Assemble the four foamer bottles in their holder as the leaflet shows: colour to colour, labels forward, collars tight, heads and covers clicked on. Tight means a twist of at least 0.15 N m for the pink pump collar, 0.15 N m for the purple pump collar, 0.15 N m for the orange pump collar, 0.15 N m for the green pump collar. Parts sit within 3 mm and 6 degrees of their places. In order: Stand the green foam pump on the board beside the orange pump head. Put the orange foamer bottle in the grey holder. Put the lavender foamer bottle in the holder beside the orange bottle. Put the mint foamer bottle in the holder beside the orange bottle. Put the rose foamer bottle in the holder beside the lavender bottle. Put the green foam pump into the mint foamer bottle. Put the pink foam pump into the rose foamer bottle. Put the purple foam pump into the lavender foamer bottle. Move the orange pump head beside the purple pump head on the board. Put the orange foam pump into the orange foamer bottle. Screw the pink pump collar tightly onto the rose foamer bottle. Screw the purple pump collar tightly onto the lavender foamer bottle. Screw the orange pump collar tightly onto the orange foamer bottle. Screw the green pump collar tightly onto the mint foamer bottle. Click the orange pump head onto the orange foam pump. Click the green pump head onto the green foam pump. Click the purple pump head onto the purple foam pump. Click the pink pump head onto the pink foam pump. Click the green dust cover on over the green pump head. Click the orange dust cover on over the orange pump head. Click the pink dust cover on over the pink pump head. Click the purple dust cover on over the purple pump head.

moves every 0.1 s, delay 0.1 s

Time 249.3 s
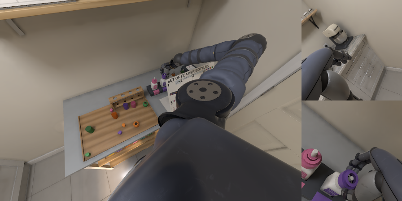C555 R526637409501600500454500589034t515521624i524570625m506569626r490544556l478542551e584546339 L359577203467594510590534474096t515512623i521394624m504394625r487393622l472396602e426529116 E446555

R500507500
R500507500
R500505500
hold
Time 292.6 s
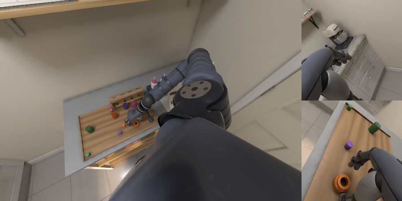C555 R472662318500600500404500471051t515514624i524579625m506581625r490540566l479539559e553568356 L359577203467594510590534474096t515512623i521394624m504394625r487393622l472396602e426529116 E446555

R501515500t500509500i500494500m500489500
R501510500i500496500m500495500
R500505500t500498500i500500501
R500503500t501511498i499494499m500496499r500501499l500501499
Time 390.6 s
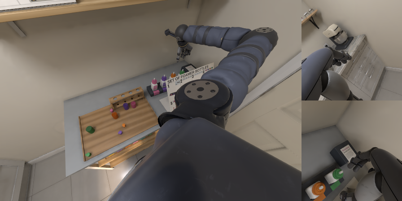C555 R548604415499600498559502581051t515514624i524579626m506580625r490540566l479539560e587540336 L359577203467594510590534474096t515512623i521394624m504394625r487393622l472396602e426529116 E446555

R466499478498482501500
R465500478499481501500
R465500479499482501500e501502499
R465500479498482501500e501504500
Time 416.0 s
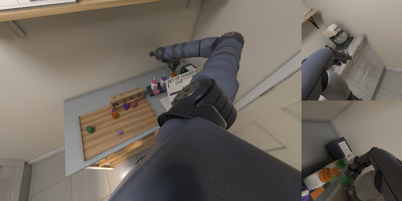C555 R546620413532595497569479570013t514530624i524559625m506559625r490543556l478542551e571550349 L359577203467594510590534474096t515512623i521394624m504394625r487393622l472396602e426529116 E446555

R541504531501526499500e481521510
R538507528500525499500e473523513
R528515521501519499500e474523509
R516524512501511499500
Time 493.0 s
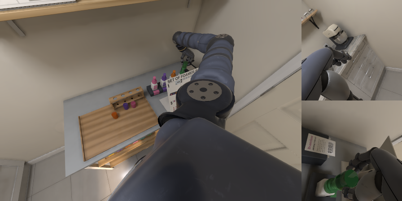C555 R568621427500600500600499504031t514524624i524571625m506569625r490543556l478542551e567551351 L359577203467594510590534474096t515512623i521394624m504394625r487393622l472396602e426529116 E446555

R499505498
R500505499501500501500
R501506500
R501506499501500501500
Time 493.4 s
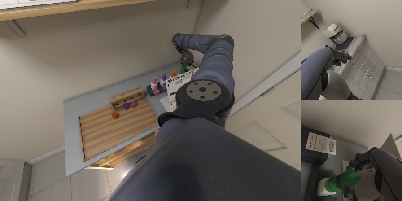C555 R568623426500600502600500504031t514524624i524571625m506569625r490543556l478542551e568551351 L359577203467594510590534474096t515512623i521394624m504394625r487393622l472396602e426529116 E446555

R500505499502500501500
R500505499
R501505499501500500500
R500506499502500500500
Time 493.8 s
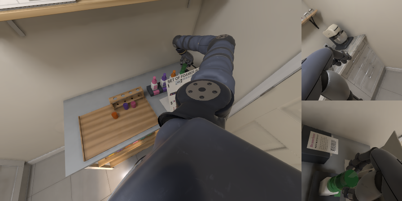C555 R568626426499600504600501504031t514524624i524571625m506569625r490543556l478542551e568551351 L359577203467594510590534474096t515512623i521394624m504394625r487393622l472396602e426529116 E446555

R500506499502500501500
R501505499502500501500
R501505499502500501500
R501505499502500501500
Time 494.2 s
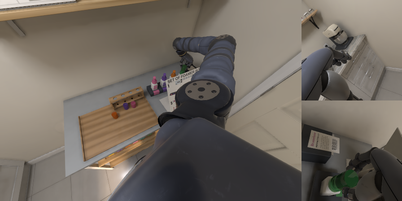C555 R568628426498600507600502504031t514524624i524571625m506569625r490543556l478542551e570551350 L359577203467594510590534474096t515512623i521394624m504394625r487393622l472396602e426529116 E446555

R500505499
R500504499
R500503500
R500502502
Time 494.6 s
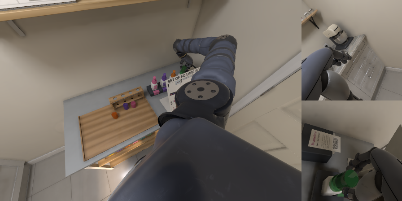C555 R568630425497600508600503504031t514524624i524571625m506569625r490543556l478542551e570551350 L359577203467594510590534474096t515512623i521394624m504394625r487393622l472396602e426529116 E446555

R499501502
hold
R498500501
R499500501t503523493i497486496m501489496
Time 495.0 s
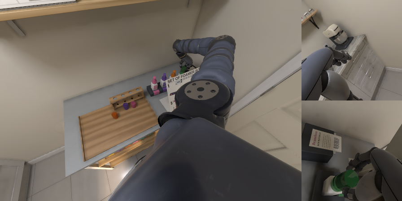C555 R568631426497600508600503504031t514524624i524571625m506569625r490543556l478542551e569552351 L359577203467594510590534474096t515512623i521394624m504394625r487393622l472396602e426529116 E446555

R500500502499500499500
R500501502497500498500
R499501502495500498500
R498501502495500498500t503525492
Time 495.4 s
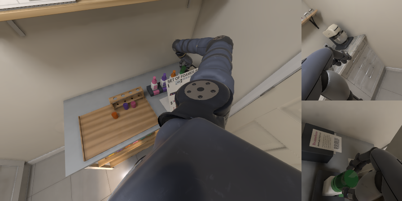C555 R568631427499600505600501504031t515524624i523570625m507569625r490543556l478542551e566553352 L359577203467594510590534474096t515512623i521394624m504394625r487393622l472396602e426529116 E446555

R499501501497500499500m500488496
R500501500498500499500
Ri498485496
R500501500
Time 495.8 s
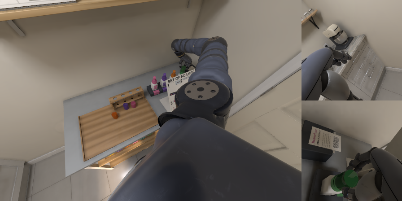C555 R567632427501600500600499504031t515524624i523571625m507569625r490543556l478542551e563554354 L359577203467594510590534474096t515512623i521394624m504394625r487393622l472396602e426529116 E446555

hold
hold
hold
R500501500
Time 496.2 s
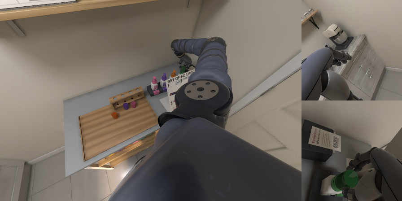C555 R567632427501600500600499504031t515524624i524570625m507569625r490543556l478542551e563554354 L359577203467594510590534474096t515512623i521394624m504394625r487393622l472396602e426529116 E446555

R500502500
R500503500
R500503500
R500503500
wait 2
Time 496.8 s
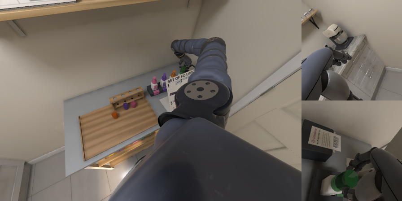C555 R568632427501600500600499504031t515524624i524570625m507569625r490543556l478542551e563555354 L359577203467594510590534474096t515512623i521394624m504394625r487393622l472396602e426529116 E446555

R500501501
hold
hold
R500501500
R500500500
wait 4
R500501500t501513497i499493498m500494498
R500502500t499500500i500499500m500499500
R500503500t500499500i500502500m500501500
Rt500498500i500503500m500503500
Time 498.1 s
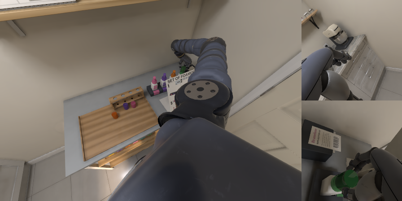C555 R568632427501600500600499504033t514522624i524571625m507570625r490543556l478542551e563555354 L359577203467594510590534474096t515512623i521394624m504394625r487393622l472396602e426529116 E446555

Rt500497500i500504500m500504500
Rt500492500i500508500m500509500r500499502l500499501
Rt500485500i500515500m500516500r500497503l501497503
Ri500512500r500498506l501498505
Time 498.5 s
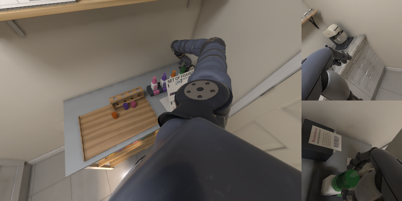C555 R567633427501600500600499504046t514516624i524578625m507577625r490542557l478541551e563555354 L359577203467594510590534474096t515512623i521394624m504394625r487393622l472396602e426529116 E446555

Rr500499504
Ri500502500l500500502
Rr500500502l500501503
Rr500500502
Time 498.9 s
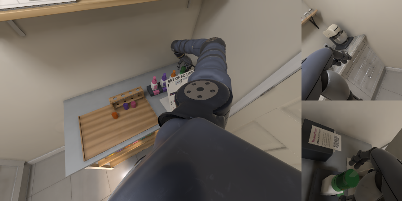C555 R568633427501600500600499504067t514506624i524588625m507588625r490540562l478539556e563555354 L359577203467594510590534474096t515512623i521394624m504394625r487393622l472396602e426529116 E446555

Rr500500502
Rr500500502l500500501
Rr500500502
Rr500500502l500499501
R499489500
R498470500
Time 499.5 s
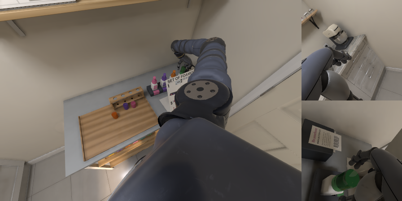C555 R567633427501600500600499504068t514505624i524588625m507588625r490540565l478539559e563554353 L359577203467594510590534474096t515512623i521394624m504394625r487393622l472396602e426529116 E446555

R492458496500498500500l501500501
R481457491500495500500
R467466486500493500500
R456480482499492500500
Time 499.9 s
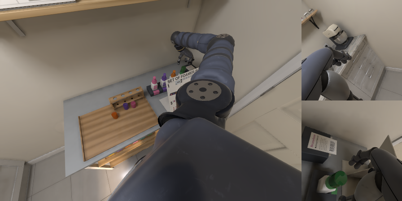C555 R561616425501600500600499509068t514505624i524588625m507588625r490540566l479539560e569550350 L359577203467594510590534474096t515512623i521394624m504394625r487393622l472396602e426529116 E446555

R450492480499491500500
R448498480500491500500
R448501479500491500500
R448501479499491501500
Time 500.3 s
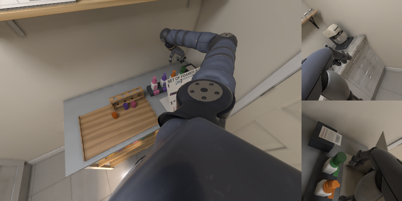C555 R540612416501600501598499522068t514505624i524588625m507588625r490540566l479539560e567550352 L359577203467594510590534474096t515512623i521394624m504394625r487393622l472396602e426529116 E446555

R449500479499491501500
R449500479499491500500
R449501478499491500500e477502511
R449500478500491501500
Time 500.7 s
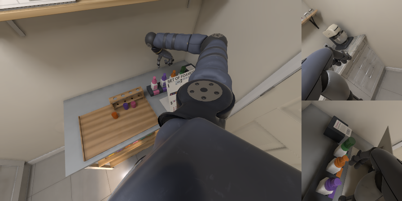C555 R520612408501600500594499534068t514505624i524588625m507588625r490540566l479539560e561552355 L359577203467594510590534474096t515512623i521394624m504394625r487393622l472396602e426529116 E446555

R451499477500491501500
R453501474499491500500
R454500470500491500500
R456500467500491500500
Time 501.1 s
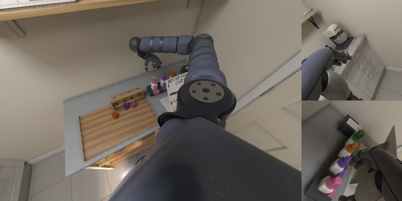C555 R496612396501600500588499548068t514505624i524588625m507588625r490540566l479539560e547554360 L359577203467594510590534474096t515512623i521394624m504394625r487393622l472396602e426529116 E446555

R458500465499491500500
R460500463499491500500e470500505
R462500462500491500500e467494504
R462500461500491501500e465492503
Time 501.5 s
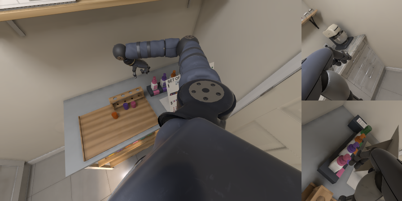C555 R477612380501600500580499560068t514505624i524588625m507588625r490540566l479539560e533555362 L359577203467594510590534474096t515512623i521394624m504394625r487393622l472396602e426528116 E446555

R461500460499491501500e463491502
R461500461499491500500e458494499
R461499462499491500500e456495496
R462500461499491500500e456488494
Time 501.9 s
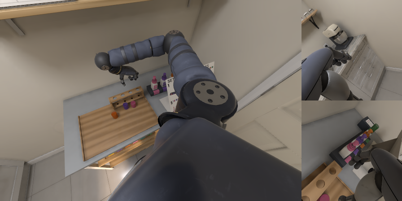C555 R462611365500600500573500569068t514505624i524588625m507588625r490540566l479539560e520552362 L359576203467594510590534474096t515512623i521394624m504394625r487393622l472396602e426529116 E446555

R462500461500491500500e453479490 Le500499500
R461500462500491500500e452474486
R463506463500491500500e454483483
R465515464500491500500e457499481
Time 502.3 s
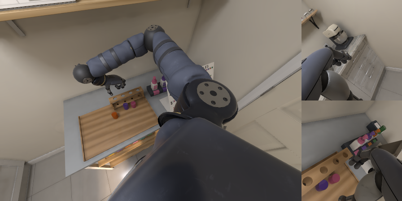C555 R445612348500600500562500578068t514505624i524588625m507588625r490540566l479539560e499544357 L359577203467594510590534474096t515512623i521394624m504394625r487393622l472396602e426528116 E446555

R472528471499491500500e467513484
R482542482499491501500e478522487
R491550491500492501500e486526491
R497554497500495501500e492529493
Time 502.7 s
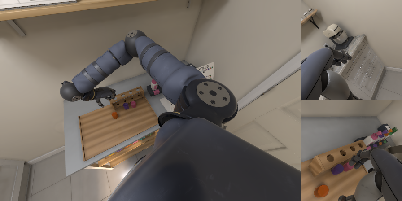C555 R432627335501600500550500587068t514505624i524588625m507588625r490540566l479539560e482552349 L359577203467594510590534474096t515512623i521394624m504394625r487393622l472396602e427528116 E446555

R500554499e494529493
R501551500500499500500
R501538500
R500517500
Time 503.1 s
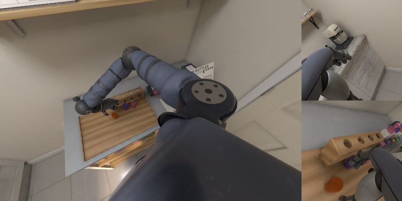C555 R432647334501600500547500588068t514505624i524588625m507588625r490540566l479539560e479561346 L359577203467594510590534474096t515512623i521394624m504394625r487393622l472396602e426528116 E446555

R500503500500500501500
R501499500
hold
hold
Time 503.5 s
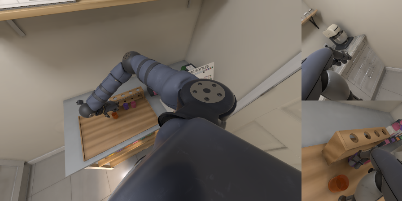C555 R432652334500600500546500589068t514505624i524588625m507588625r490540566l479539560e479564345 L359577203467594510590534474096t515512623i521394624m504394625r487393622l472396602e426528116 E446555

R500508500t501506500i500496500m500496500
R500517500t501514500i500488500m500488500
R500520499i500488500
R500517500t500512500i500488500m500488500
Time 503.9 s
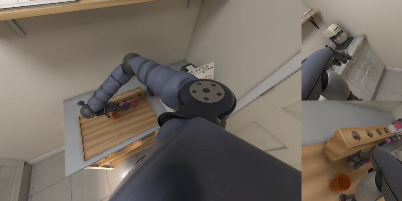C555 R432657334500600500547500588052t515514624i524581626m507581625r490540566l479539560e479568344 L359577203467594510590534474096t515512623i521394624m504394625r487393622l472396602e427528116 E446555

R501513500t500509500i500488500m500488500
R500508500t500508500i500495500m500496500
R500504500t500497500i500499500m500495500
Rt501509498i499494498m499496498r500500499l500500499
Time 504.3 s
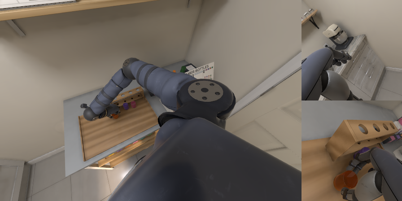C555 R432661334500600500547500588034t515522624i524571626m507571625r490540566l479539560e478570343 L359577203467594510590534474096t515512623i521394624m504394625r487393622l472396602e426528116 E446555

Rt502521495i498487497m499489497r500500497l500500497
Rt503532490i498484496m499487495
Ri498485496r500500497l501500497
Rt503532489i498483495m500485495r500500497l501501498
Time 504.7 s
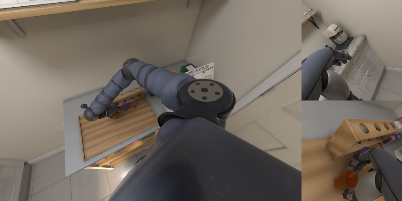C555 R432662334500600500546500589031t515523624i524569625m506569625r490540563l479539557e478571343 L359577203467594510590534474096t515512623i521394624m504394625r487393622l472396602e427528116 E446555

Rl501501498
Rt503530490m500486495r500500497l500500498
Rt502528491i497485496m500487496l500500498
Rt502525492i498486496m500488496r500501497l500500498
R500498500t502522494i498487497m500490497l500501498e499496500
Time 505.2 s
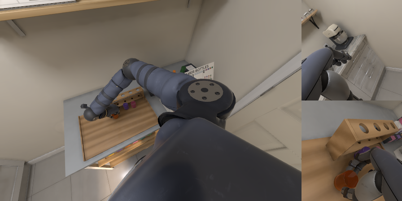C555 R432662334500600500547500589031t515523624i524569625m506569625r490540559l479540554e478571343 L359577203467594510590534474096t515512623i521394624m504394625r487393622l472396602e426528116 E446555

R500486500t502521494i498488497r500501498l500501498e501488504
R500470500r500501498e504479509
R501456500t502519495i498489497m500491497l500501499e507475512
R500448500r499501499e508470512
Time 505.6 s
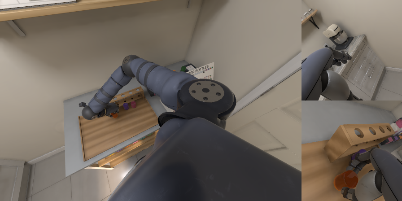C555 R432653334500600500546500589031t515523624i524569625m506569625r490541557l478541552e480563346 L359577203467594510590534474096t515512623i521394624m504394625r487393622l472396602e427528116 E446555

R500446501500499500500t501521495i498488497m500490497r499502499e507468510
R501446501500497500500t501522494e510468510
R507447505500494500500t502523494i498487497e517468513
R515451511500491499500e526468515
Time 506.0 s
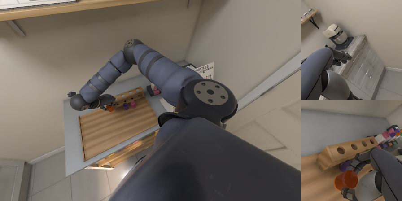C555 R432629334499600500543500590031t515523624i524569625m507569625r490543556l478542551e485549351 L359577203467594510590534474096t515512623i521394624m504394625r487393622l472396602e427528116 E446555

R528464520500489499500e539475519
R538477528500489500500e552481521
R543489532499490500500e559488519
R545498532499490499500t502521494i498488497e562495515
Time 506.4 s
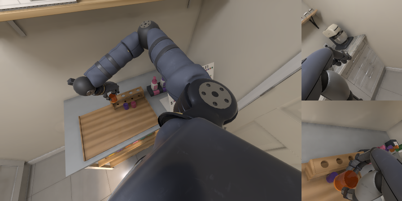C555 R443615342499600500530500595031t515523624i524569626m507569625r490543556l478542551e500541358 L359577203467594510590534474096t515512623i521394624m504394625r487393622l472396602e427528116 E446555

R545500532500489499500e565498510
R544500532501489500500
R544500532500490500500
R545500532500490500500
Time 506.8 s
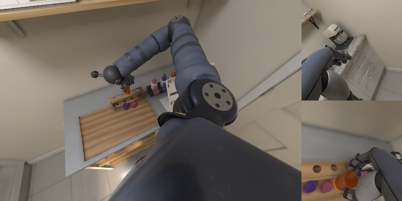C555 R465615358500600500512500599031t515523624i524569626m507569625r490543556l478542551e537541361 L359577203467594510590534474096t515512623i521394624m504394625r487393622l472396602e427528116 E446555

R545500532500489500500
R545501532500489500500
R545500532501489500500
R545499533501490500500
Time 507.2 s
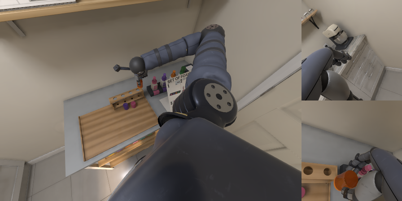C555 R485615372500600499496501600031t515523624i524569626m507569625r490543556l478542551e568548351 L359577203467594510590534474096t515512623i521394624m504394625r487393622l472396602e426528116 E446555

R544500533501490500500
R544501532500489500500
R545500532500489500500e536515464
R545500533501489500500e528512468
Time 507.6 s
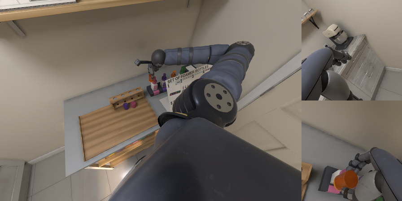C555 R505615387500600499480501598031t515523624i524569626m507569625r490543556l478542551e588555335 L359577203467594510590534474096t515512623i521394624m504394625r487393622l472396602e426529116 E446555

R545500533501489500500e521509473
R545500532500489500500
R544500532500489500500
R544500533501489500500e506501491
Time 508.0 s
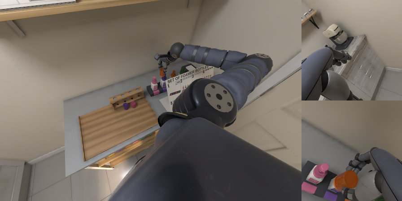C555 R525615401500600499464501593031t515523624i524569626m507569625r490543556l478542551e595557326 L359577203467594510590534474096t515512623i521394624m504394625r487393622l472396602e426528116 E446555

R544502533501490500500e503503495
R543505531500490500500e499503501
R533512524500492500500
R521518515501494500500
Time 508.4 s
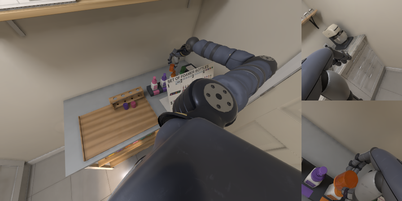C555 R543616415499600499450500587031t515523624i524569626m507569625r490543556l478542551e594558326 L359577203467594510590534474096t515512623i521394624m504394625r487393622l472396602e426528116 E446555

R510513507501497499500
hold
hold
hold
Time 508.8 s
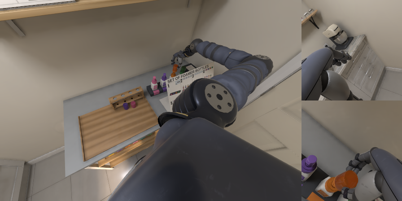C555 R547621418500600500447500585031t515523624i524569626m507569625r490543556l478542551e594558327 L359577203467594510590534474096t515512623i521394624m504394625r487393622l472396602e427528116 E446555

hold
hold
R500502500
R500504500501500501500
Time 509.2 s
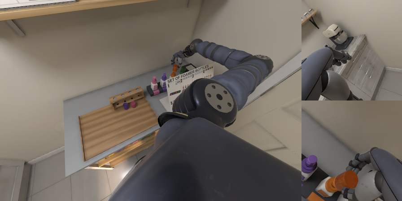C555 R547621418500600500447500585031t515523624i524569626m507569625r490543556l478542551e594558327 L359577203467594510590534474096t515512623i521394624m504394625r487393622l472396602e426528116 E446555

R500505499502500501500
R500505498502500501500
R500505499502500501500t503522494
R501505500
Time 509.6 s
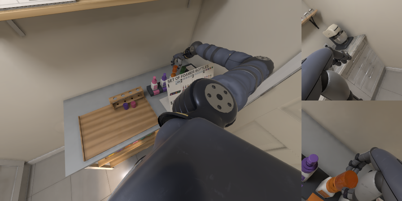C555 R547623418498600503447497585031t515523624i524569626m507569625r490543556l478542551e594559326 L359577203467594510590534474096t515512623i521394624m504394625r487393622l472396602e426528116 E446555

R500506499501500500500
R500506499501500501500
R500505499502500501500
R501505499
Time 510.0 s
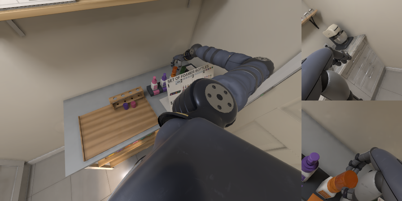C555 R547626417498600505447495585031t516523624i524569626m507569625r490543556l478542551e595559325 L359577203467594510590534474096t515512623i521394624m504394625r487393622l472396602e427528116 E446555

R501506499502500501500
R500506499502500501500
R500505499502500501500
R500505499502500501500
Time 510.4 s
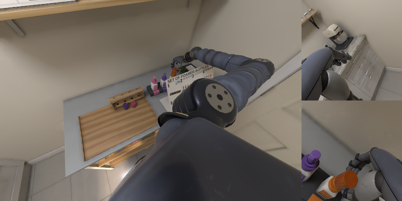C555 R548628417496600508447492585031t516523624i524569626m507569625r490543556l478542551e595560324 L359577203467594510590534474096t515512623i521394624m504394625r487393622l472396602e426528116 E446555

R500505499
R500504500
R500503501
R500502501
